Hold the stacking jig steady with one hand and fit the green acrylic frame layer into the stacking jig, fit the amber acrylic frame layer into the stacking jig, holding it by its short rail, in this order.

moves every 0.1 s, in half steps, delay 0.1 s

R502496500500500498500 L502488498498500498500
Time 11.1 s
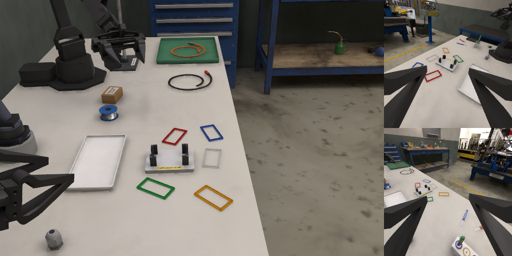C531 R458569343567528568573486433066 L459590481544535417413496451066

R502496500498498498500 L503484491498502498500
R506500499491492497500 L505480479497506496500
R508504499484484499500 L510474460497512496500
R510510500473474498460 L513472443497518496463
R512516502469468497460 L513472431497524496500
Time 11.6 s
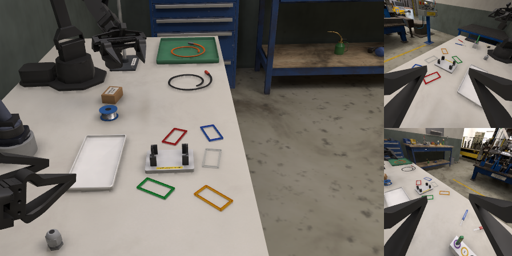C531 R458570343564531570576483438066 L459588479542534416411496454062

R514518502465464496460 L514476427499526496500
R517520503465462494463 L512482427503528495500
R517520505465462494500 L513488429506526497500
R519522505466460491500 L513494433508526499500
R519522507466460489500 L514500435508526499500
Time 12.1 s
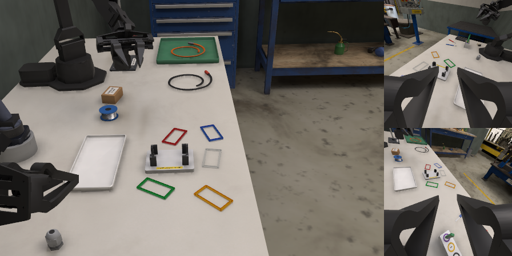C531 R460575344547546575588469464024 L462587466528536411405497469029

R521522507468460489500 L514506439510524498500
R524520508467460487500 L515512441512524498500
R526520508467458487500 L517520444516522497500
R526520510469458485500 L518526448518520499500
R526522512471458484500 L521534452518518499500
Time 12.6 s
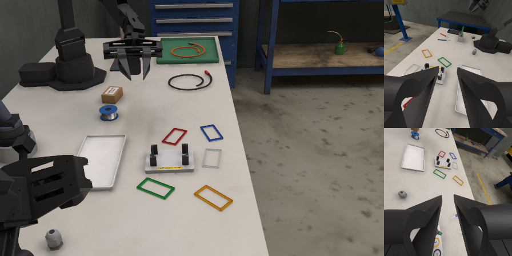C531 R463580346530560574591458497018 L465591456514545412402498483029

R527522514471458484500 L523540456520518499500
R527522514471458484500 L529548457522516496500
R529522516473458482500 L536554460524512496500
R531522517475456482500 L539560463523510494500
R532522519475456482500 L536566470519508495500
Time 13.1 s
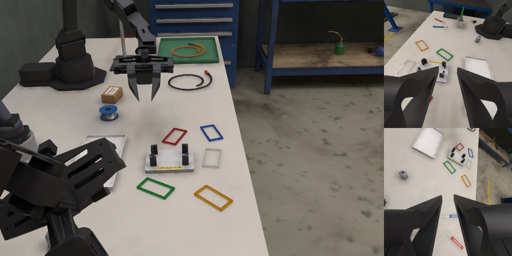C531 R467586348516571568582452531018 L470602448506559419400499492029

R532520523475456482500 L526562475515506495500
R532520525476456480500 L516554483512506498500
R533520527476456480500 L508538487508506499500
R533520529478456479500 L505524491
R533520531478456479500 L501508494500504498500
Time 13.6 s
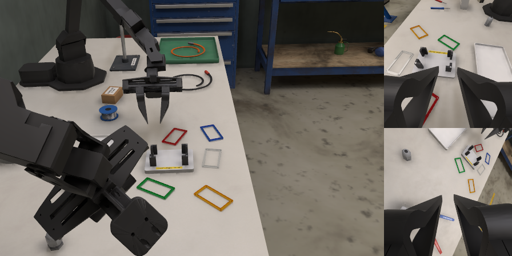C531 R472591352505581559563452561018 L474615445503567426400500496029

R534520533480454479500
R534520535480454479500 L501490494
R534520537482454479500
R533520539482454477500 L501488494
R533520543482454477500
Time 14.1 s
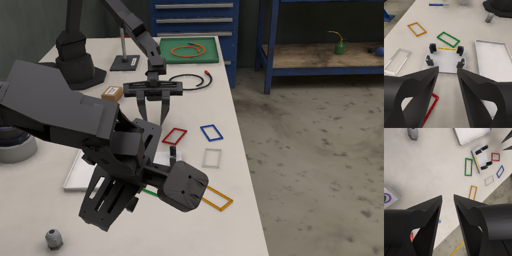C531 R477596358499588548535455582018 L474617445503568426400501497029

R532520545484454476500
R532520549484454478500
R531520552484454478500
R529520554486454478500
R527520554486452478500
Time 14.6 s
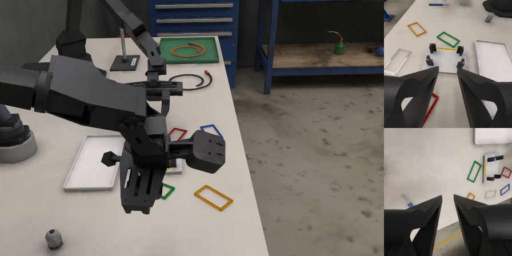C531 R482601367497593537502463593018 L474617445503568426400501497029

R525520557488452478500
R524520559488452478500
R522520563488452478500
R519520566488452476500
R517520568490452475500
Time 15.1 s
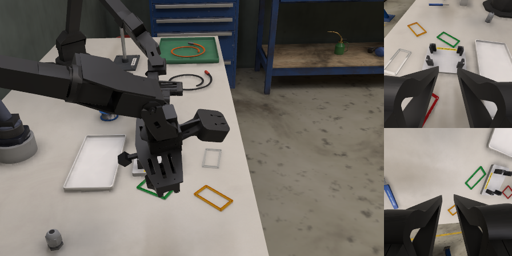C531 R486607377499596528468473591018 L474617445503568426400501497029

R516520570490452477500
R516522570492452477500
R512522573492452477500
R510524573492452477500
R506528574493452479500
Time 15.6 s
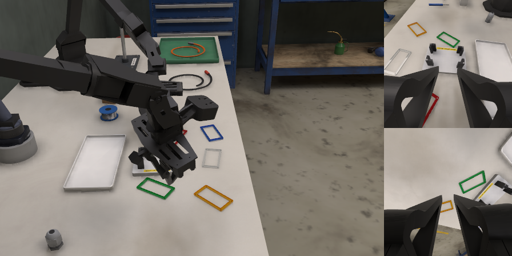C531 R487613389504598521437486577018 L474617445503568426400501497029

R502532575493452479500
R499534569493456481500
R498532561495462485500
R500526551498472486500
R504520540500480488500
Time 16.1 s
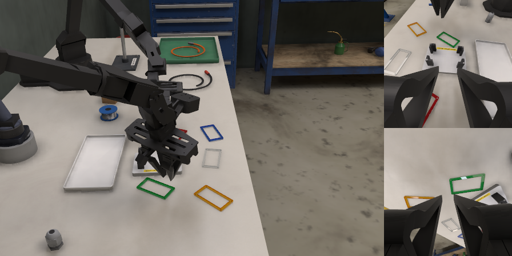C531 R486621401508598517417498555018 L474617445503568426400501497029

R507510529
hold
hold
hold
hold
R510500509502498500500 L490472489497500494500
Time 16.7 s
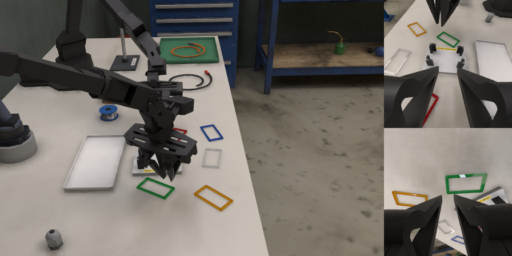C531 R486624404510598517414501550018 L474617445503568426400501497029

R511512506500498502500 L477466483495502493500
R511526506501498504500 L462490478499502494500
R513532504501500504500 L457514475501504496500
R509536503501500504500 L465518471
R506534501500500502500 L477518469
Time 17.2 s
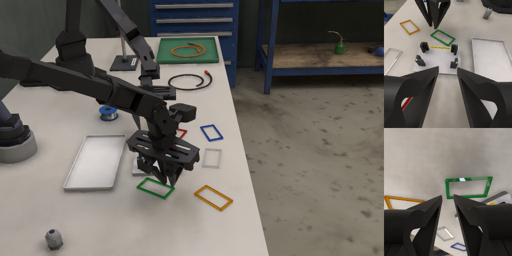C531 R486630404507599515413498549018 L469620443502569427400502499029

R504524501 L488518476
R504516501 L495510483498500498500
R502508500
hold
hold
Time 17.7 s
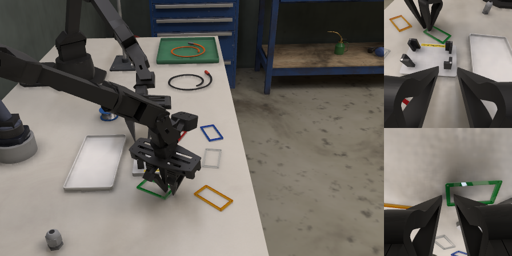C531 R487634404506599515413498549018 L466625440502569428400502499029

hold
L505486491497500496500
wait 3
L504490485
L505498479
L504506473
L504510473495500497500
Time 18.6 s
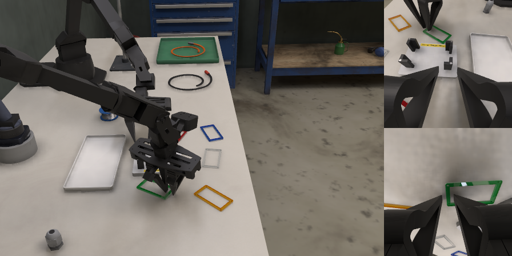C531 R487634404506599515413498549018 L466626439502570428400502500029

L504504477
hold
hold
hold
hold
R502502500500502500482 L504484489495500497480
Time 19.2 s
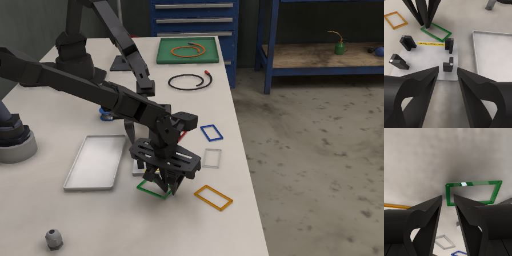C531 R487634404506599515413498549018 L466629437502569428400503500029

hold
hold
hold
L503484491498500498500
hold
hold
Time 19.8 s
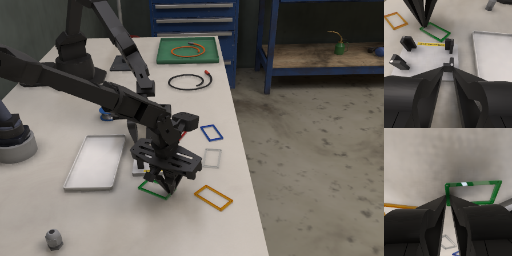C531 R487634404506599515413498549005 L467629437502569428400503500015

hold
R506462509506500497500
R511424516507498493500
R513388532509488490500
R517362552510476488500
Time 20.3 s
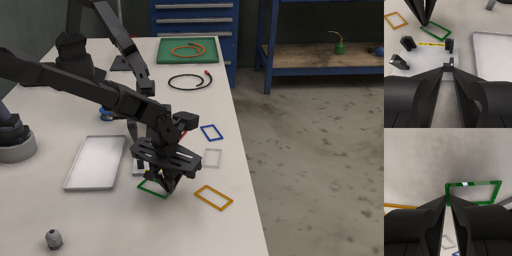C531 R487632404505599515413497549005 L467629437502569428400503500015

R509382567509464492500
R502416573506458497500
R496442578504456497500
R493464578504456497500
R489478579504456497500
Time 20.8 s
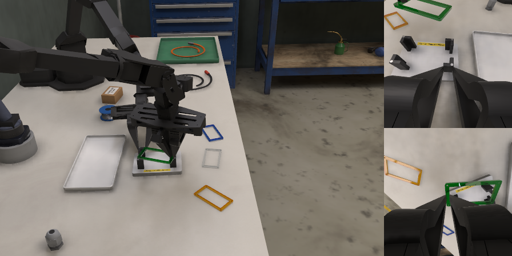C531 R488617415503598518404498527005 L467629437502569428400503500015

R488486577506458497500
R489500567504462497500
R491510556504470497500
R495514543504478497500
R499512533
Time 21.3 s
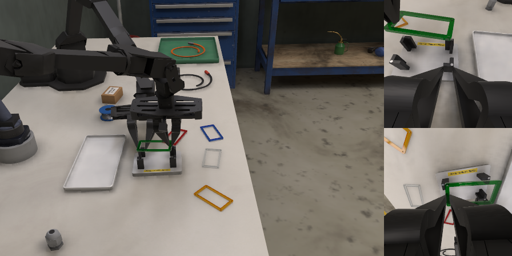C531 R486618427499598519400499501005 L467629437502569428400503500015

R502504522506494497500
hold
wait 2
R501488508504498497500
hold
hold
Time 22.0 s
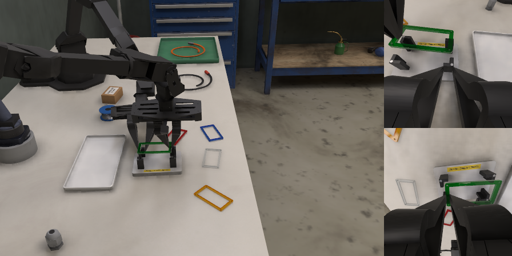C531 R485620429498598520400499497005 L467629437502569428400503500015

R504494512502496500500
R504498513500494500500
R505504517498492502500
R505508517498490500500
R505506515500492500500
R504502513
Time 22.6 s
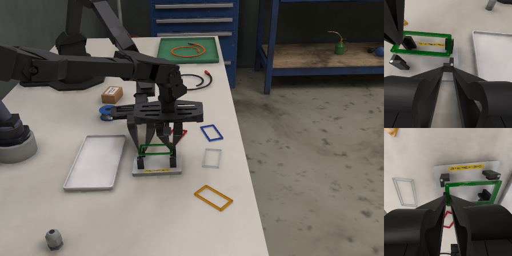C531 R486623431496598518400497494005 L467629437502569428400503500015

R504494512
hold
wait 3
R503490508
R503494508502500498500
R503500508
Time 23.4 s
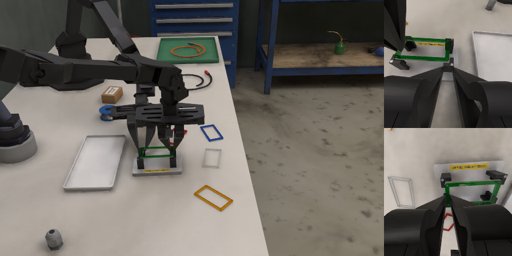C531 R486625431496598517400497492005 L467629437502569428400503500015

R503506508500500498500
R505510507
R505514507499500496500
R506514509499500496500
R505516507
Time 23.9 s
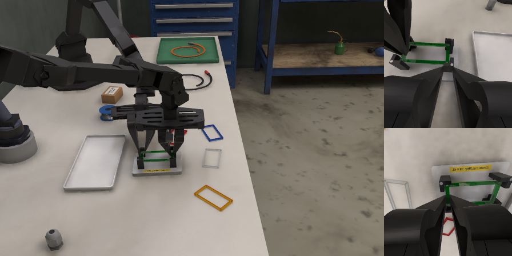C531 R486628431495599516400496492005 L467629437502569428400503500015

R505510507500500498500
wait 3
R503500506
hold
hold
R501504504502500500509
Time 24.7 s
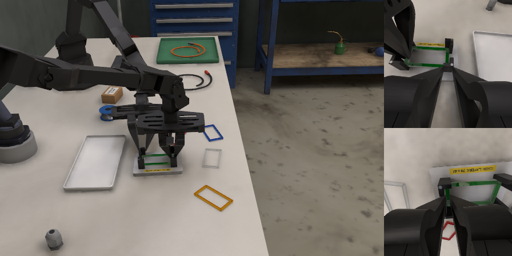C531 R486630431496599515400497492005 L467629437502569428400502499015

R500508502
R500510502
R500510502500500500509
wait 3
R500508500500500500500
R500510500
R502510500502500500500
hold
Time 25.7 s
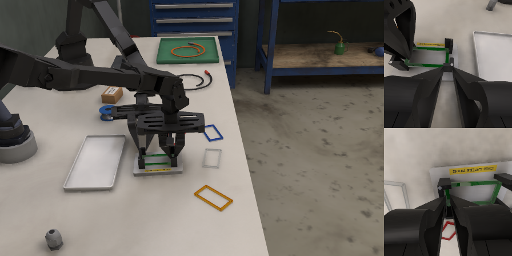C531 R486630432496599515400497492005 L467629437502569428400502499015

hold
R500508500500500500509
hold
R500506500
hold
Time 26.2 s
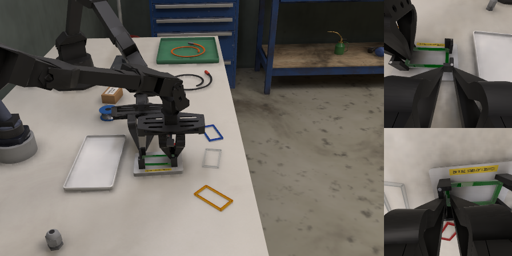C531 R487631432496599516400497493006 L467629437502569428400502499015

hold
hold
hold
R500504500500500500510
R500504500500500500507
R502504500
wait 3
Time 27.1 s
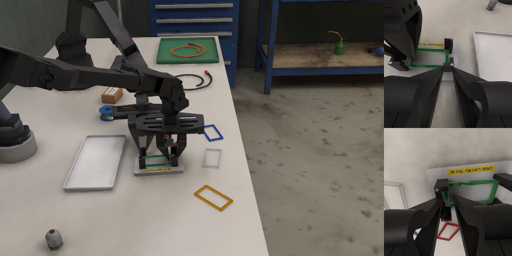C531 R486631432495599516400497492015 L467629437502569428400502499015

hold
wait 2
R507458503503500495500
R511414506509502492500
R524386496509508490500
R540364485513518490500
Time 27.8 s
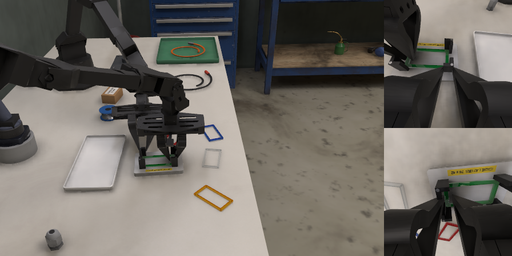C531 R486631431495599515400496492013 L467629437502569428400502499015

R553378467511528490500
R561406452509536492505
R564428445507540493500
R566440443507542493500
R565448439507542493500
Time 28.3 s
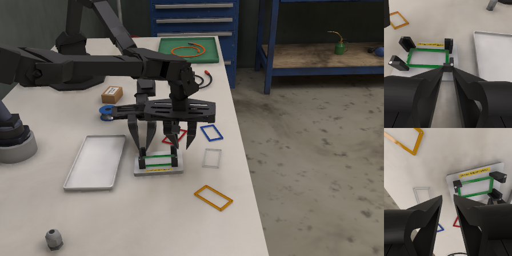C531 R494619425499599517401497510018 L467629437502569428400502499015

R562454435507542493500
R562456435509542490500
R560458433509542490500
R558464434509542490500
R555474430507542491500
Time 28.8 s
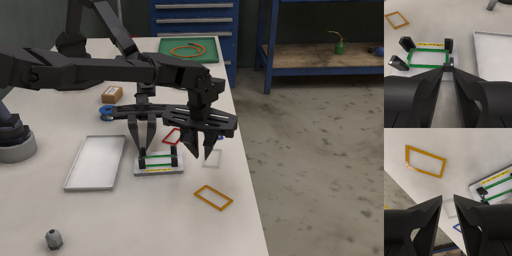C531 R505618413504599516407497538018 L467629437502569428400502499015

R553498428503540493500
R548522431502538498500
R541532439502534498500
R530540450502528498500
R521538466502518498500
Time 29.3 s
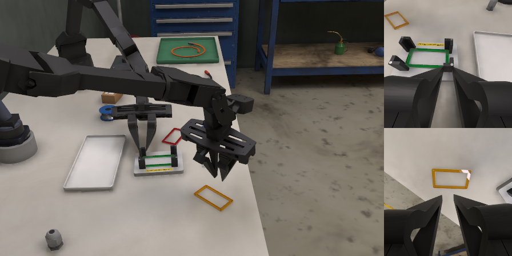C531 R514623399509598515422497562018 L467629437502569428400502499015

R513528480502510498500
hold
R505506495
hold
hold
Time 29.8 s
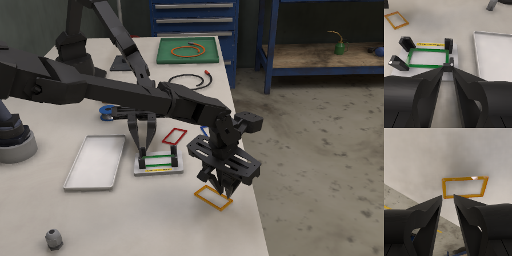C531 R516629395510598515425498567018 L467629437502569428400502499015

hold
hold
R510498500
R516504497
R515514495502502500500
R513518494502502500500
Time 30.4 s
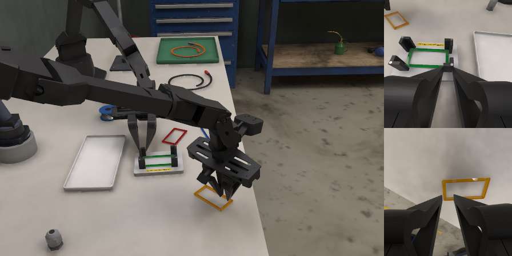C531 R516630395509599514426497567018 L467629437502569428400502499015

R510516496
R508510499
hold
hold
hold
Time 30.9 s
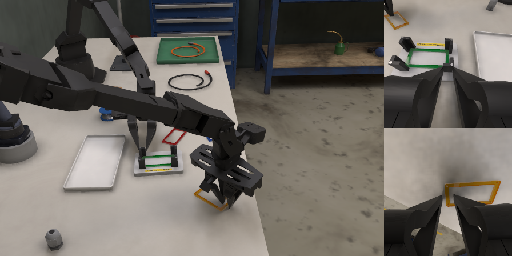C531 R517634394508599514426497567018 L467629437502569428400502499015

hold
hold
R504498499502500498482
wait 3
R497498507
hold
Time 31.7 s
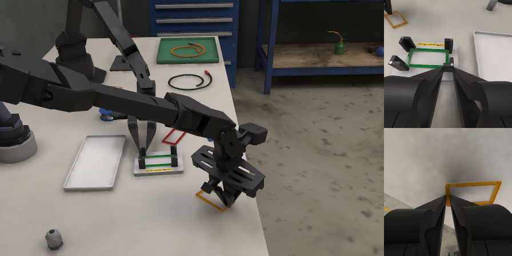C531 R518634393509599514426497567005 L467629437502569428400502499015

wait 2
R504454512503500495500
R509410517506496489500
R498380537506486489500
R489356558508472487500
R472364576508462487500
R459386584508456489500
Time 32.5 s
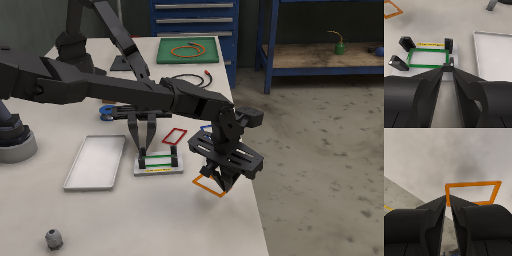C531 R516624397508598515421497561005 L467629437502569428400502499015

R451408587507454491500
R449426585507452493500
R443454584503452495500
R438480579502454500500
R433494576500454500500
